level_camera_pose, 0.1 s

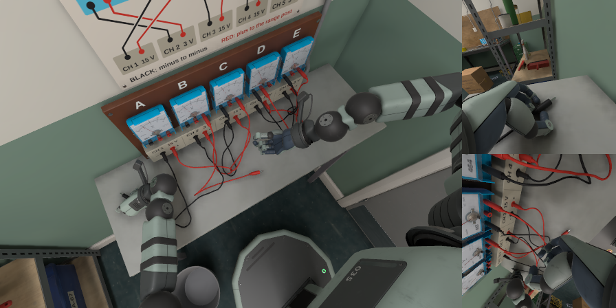R 53 588 276, -100 4 -3, 4 100 5, 11, tips 14 23 91, 14 56 91, 5 36 62, -8 34 55. L -335 764 157, -46 81 37, 63 1 78, 11, tips 14 -23 90, 14 -57 92, 6 -37 62, -9 -34 55. Base. Camera 762, -1 93 38, 100 1 0
R513647319400504497504600505011t500500500i500500500m500500500r500500500 L416691289454581537563501578011t500500500i500500500m500500500r500500500 B500500500

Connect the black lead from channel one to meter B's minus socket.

Rt499500500i500501500r500500501 L416691289454581537563500578006t500496500i501505500m500500499
